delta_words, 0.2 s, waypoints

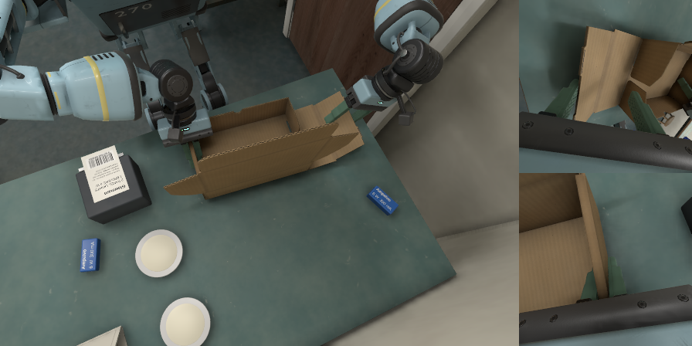R -121 712 277, 15 86 -49, -95 0 -30, 9. L 232 670 377, -49 86 -15, -81 -52 -27, 72. Base. Camera 738, 4 94 33, 100 -5 0

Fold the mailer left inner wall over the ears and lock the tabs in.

R right 1 down 13 near 1 tipnear 1 close 2 L left 24 up 14 near 9 tipnear 2 tipleft 8 open 1
